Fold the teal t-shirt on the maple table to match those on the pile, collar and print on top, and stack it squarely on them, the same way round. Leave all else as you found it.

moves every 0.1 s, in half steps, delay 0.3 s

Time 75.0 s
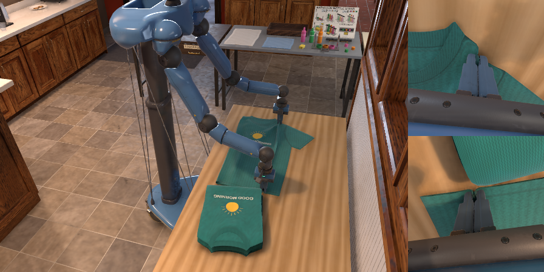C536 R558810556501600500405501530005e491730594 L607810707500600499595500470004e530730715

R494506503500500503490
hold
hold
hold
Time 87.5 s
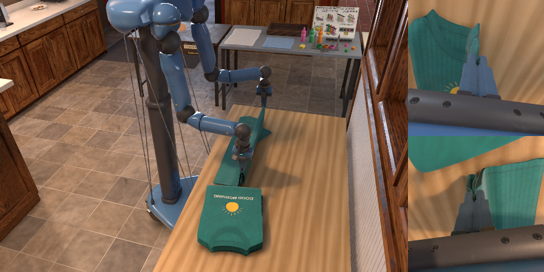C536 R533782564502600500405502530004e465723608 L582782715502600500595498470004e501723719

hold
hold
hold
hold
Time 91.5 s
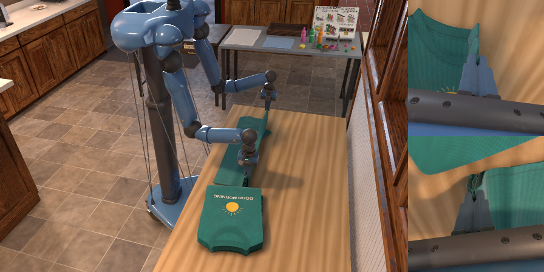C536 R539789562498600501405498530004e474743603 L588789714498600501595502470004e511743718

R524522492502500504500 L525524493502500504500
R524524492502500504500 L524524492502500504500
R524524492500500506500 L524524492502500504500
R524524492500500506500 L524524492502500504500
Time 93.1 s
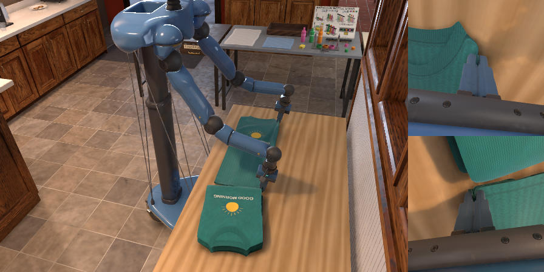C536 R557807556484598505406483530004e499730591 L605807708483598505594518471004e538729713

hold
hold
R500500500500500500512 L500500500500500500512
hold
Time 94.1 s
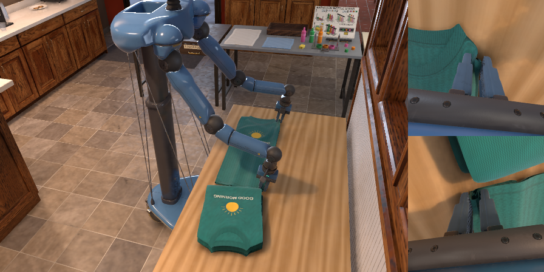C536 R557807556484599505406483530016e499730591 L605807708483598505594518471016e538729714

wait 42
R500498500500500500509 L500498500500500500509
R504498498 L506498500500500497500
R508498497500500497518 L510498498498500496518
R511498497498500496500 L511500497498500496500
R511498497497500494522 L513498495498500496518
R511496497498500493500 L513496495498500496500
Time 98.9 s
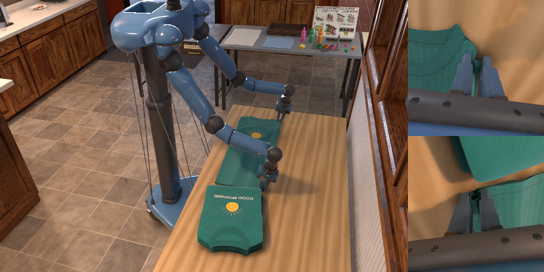C536 R558807556484599505406484530021e499729590 L607807708485599505594516471025e538729714

R511496497500500494506 L511496497498500493506
R511496497498500496500 L508494497498500493500
R508492497497500494506 L508492497498500496506
R508488497498500493500 L508490497498500496500
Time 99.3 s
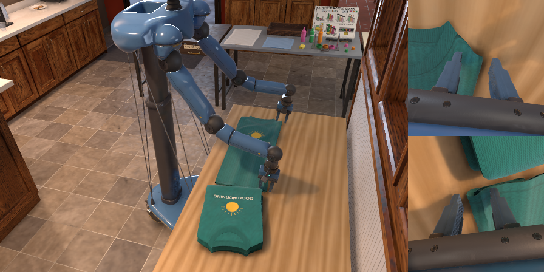C536 R560806555489599504405488530049e499729590 L609806707489599503595512470049e539729713

R508484497498500493504 L507484498498500493504
R507480498497500494500 L507480498498500493500
R504478498498500496503 L506478500498500493503
R504476498500500494500 L504474498
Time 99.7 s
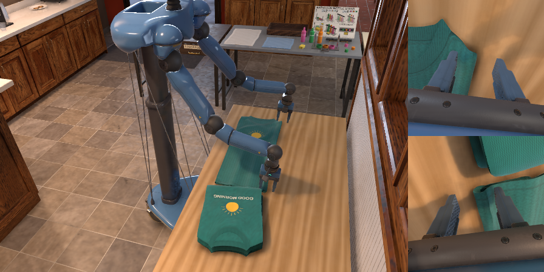C536 R563804554493600502405493530059e498730591 L611804706493600502595507470059e537730714

R500474500500500494500 L500472500498500496500
R499468501498500496500 L500470500498500496500
R497464500498500496504 L497466500498500496504
R499468501 L497468500
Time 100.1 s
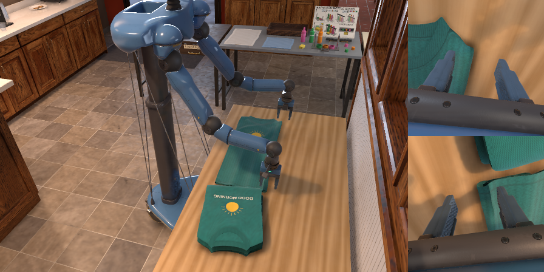C536 R563799554497600501405497530062e495732592 L612798706497600501595503470062e535732714

R497476503 L496476502499500499500
R499486501499500499500 L497486500
hold
L500498500
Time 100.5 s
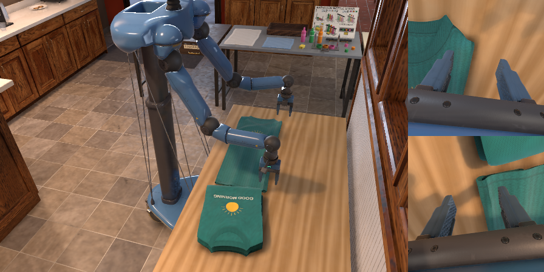C536 R563792554499600500405499530066e494733593 L612792706500600500595500470066e532733714

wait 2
R500498500
hold
R501498499
hold
R500498500
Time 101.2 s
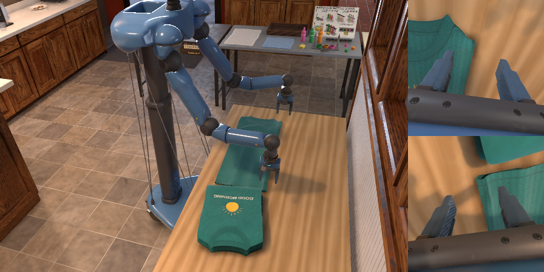C536 R563791554500600500405500530066e493734593 L611791706500600500595500470066e532734714

hold
hold
R502494504500498500500 L496492496500498500500
R503486508500496500500 L491486492500496500500
R508484512500494500500 L487486488500494500500
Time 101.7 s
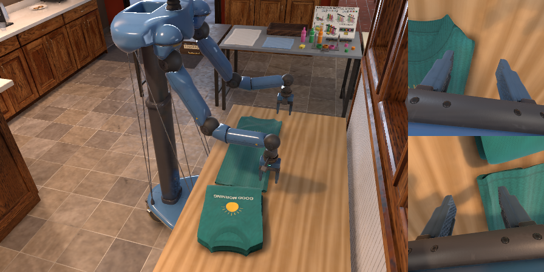C536 R563791554500600500405500530066e493734593 L612791706500600500595500470066e532734714

R509486517500492500503 L482486484500492500503
R512486522500488500500 L476488478500490500500
R515488525501486501500 L475488474500488500500
R520488529500486500500 L472488469500486500500
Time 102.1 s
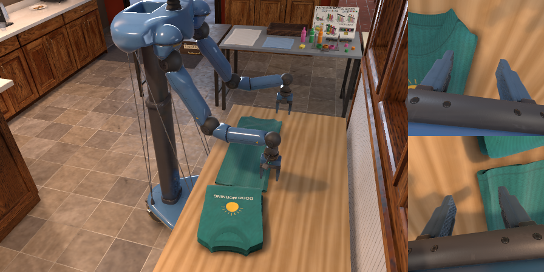C536 R565788557500600500403500526066e494734594 L609788703500600500597500475066e530735714

R521488533500484500500 L469490466500484500500
R523490537500482500500 L464490462500482500500
R524490541501480499500 L463490458500480500500
R527490544501478499500 L460490455500478500500
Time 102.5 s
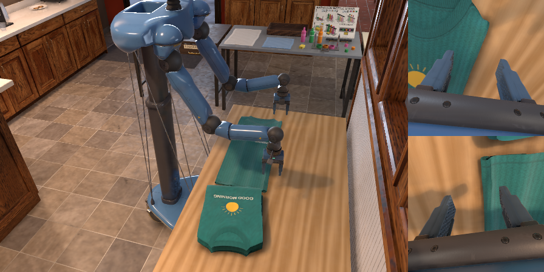C536 R569785563500600500401500514069e497733596 L603786696500600500599500485069e525738712

R529490545500478500500 L457492452499476501500
R530492547500476500500 L455494448499476501500
R532494551500474500500 L454494447500476500500
R533494552500474500500 L452494445500474500500
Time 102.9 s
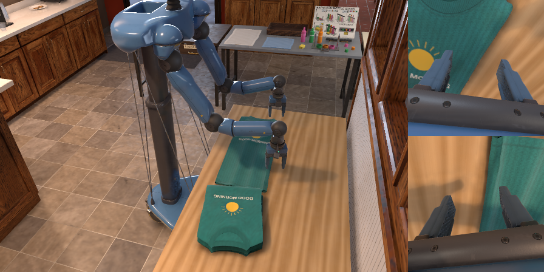C536 R575783573500600500400500498069e500731600 L594784686500600500600500502069e518740709

R535494554500474500500 L451496444499472501500
R535496554500474500500 L449496443499472501500
R536496555500472500500 L449496440500472500500
R536496555501472499500 L449496440500472500500
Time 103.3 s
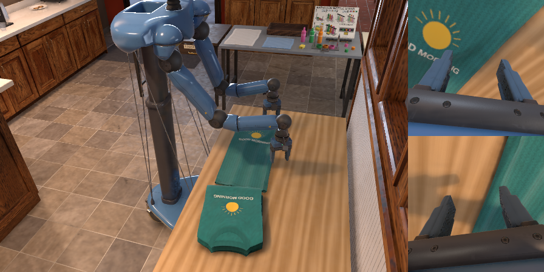C536 R583782584500600500402500478069e505729604 L583782674500600500597500523069e512742707

R538496556501472499500 L446498440499472501500
R538498556500472500500 L446500440499472501500
R536498552500474500500 L451500444499474501500
R521498533500484500500 L472498466500484500500
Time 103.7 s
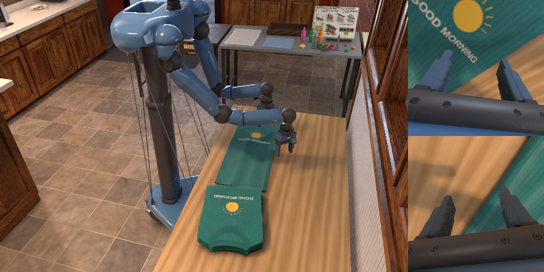C536 R591782597500600500410500457069e512724608 L571782660500600500590500543069e507743704

L491498489
hold
R499500499501500499500
hold
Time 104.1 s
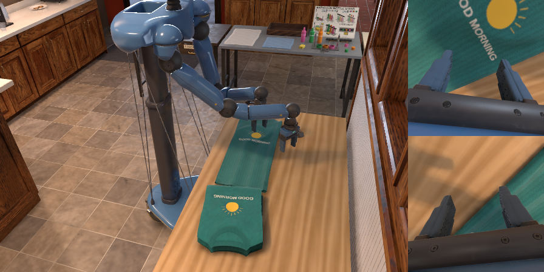C536 R596782604500600499416499446069e517720611 L565782653500600501584499554069e505743702

hold
B499497504
B497490512
B494483521
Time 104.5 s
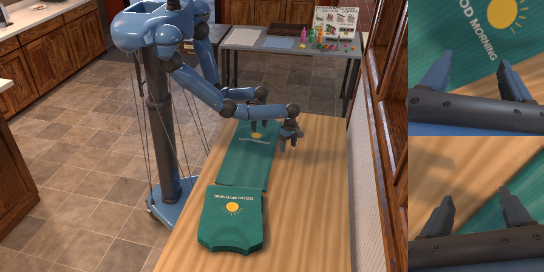C536 R596782604500600500416500446069e516720611 L565782653500600500584500554069e505743702

L497498497500500500500 B492476529
L496498496 B490470536
B488464542
B487460548
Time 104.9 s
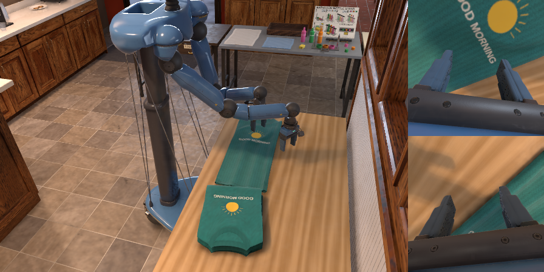C536 R596782608500600500419500441069e516720610 L562782654500600500581500559069e499743700

B487456554
B486453557
B485451559
B485450561
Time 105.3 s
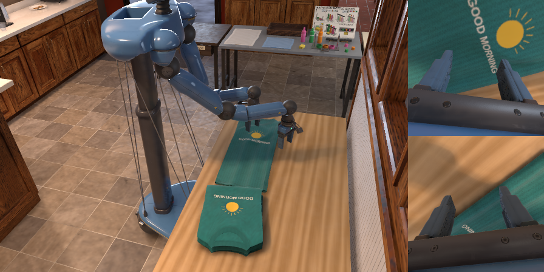C536 R594781615500600500429500430069e514720605 L553782655500600500571500570069e485743691

B485449562
B485449561
B486451559
B486454556
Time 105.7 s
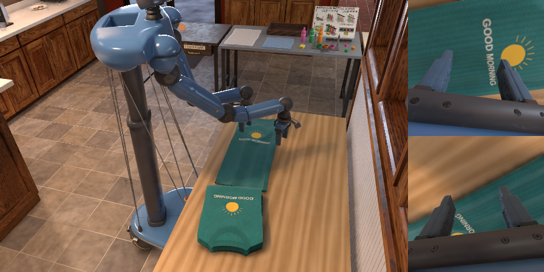C536 R590782623500600500444500417069e514720598 L542782656500600500557500582069e468743678

B487458551
L501500501 B488462546
B490468540
B491473533
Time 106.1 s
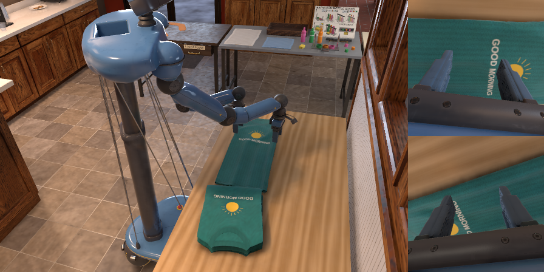C536 R585782630500600500459500409069e514720593 L532782653500600500541500591069e456743663

B493479526
B495486518
B497493509
hold
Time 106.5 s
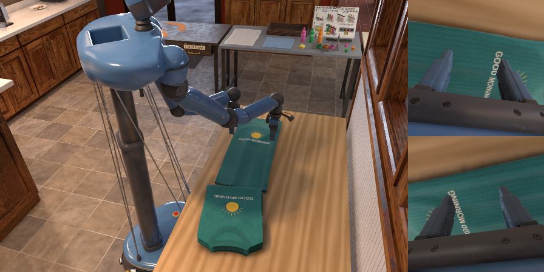C536 R581782634500600500469500405069e515720589 L527782652500600500531500595069e449743653

hold
hold
hold
hold
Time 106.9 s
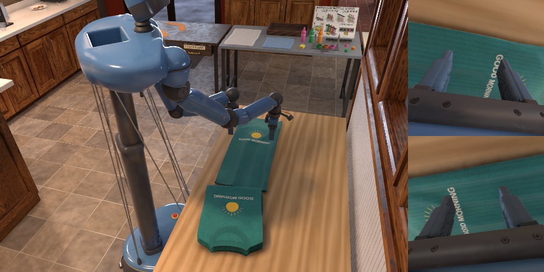C536 R581782634500600500470500405069e515720589 L526782652500600500530500595069e449743651

hold
R500504500 L500504500
R500518500e500518500 L500518500e500518500
R499532501e500536500 L499534501e500536500
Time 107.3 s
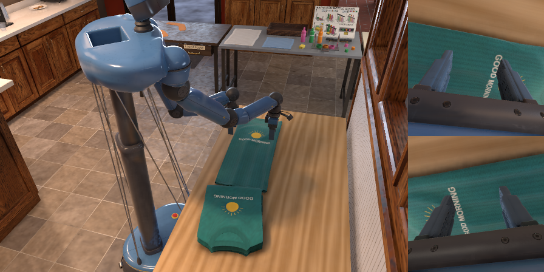C536 R581782634500600500470500405069e515720589 L526782651500600500530500595069e449743651

R500542500e500544500 L499542501e500542500
R501544501e500540500 L500542500e500540500
R500538500e500540500 L499538499e500540500
R500522500e500532500 L499524499e503532500
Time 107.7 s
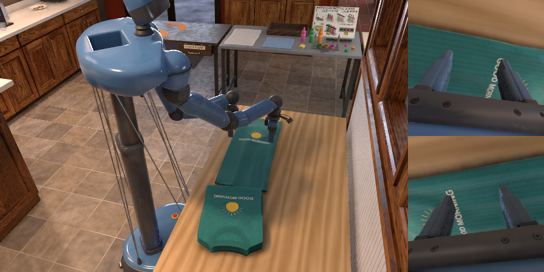C536 R581788635500600500470500405069e515726589 L526789652500600500530500595069e448749651

L500508500
hold
hold
R499502499
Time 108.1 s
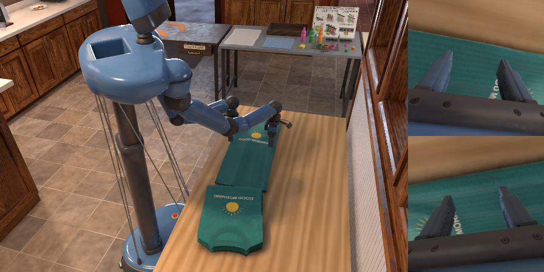C536 R581794635500600500470500405069e515733589 L526794652500600500530500595069e449756651

hold
hold
R499504499 L500504500
R499508499 L500508500
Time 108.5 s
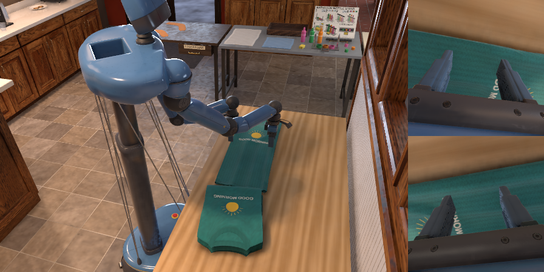C536 R581794634500600500470500405069e515733589 L526794652500600500530500595069e449756651

R499514499 L500514497
R500520500 L500520497
R499524499 L501524499
R500526497 L504526498
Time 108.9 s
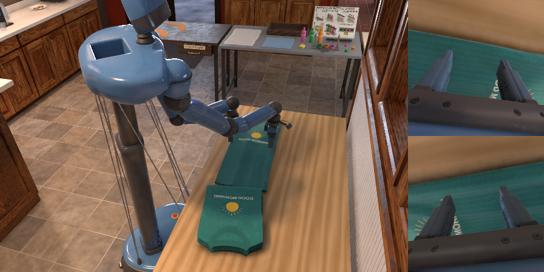C536 R581796634500600500470500405069e515733589 L526796651500600500530500595069e448756651

R498530496500502500500 L503530497500502500500
R499530499 L503530497
R499530499 L501528499
R499526499 L501526499
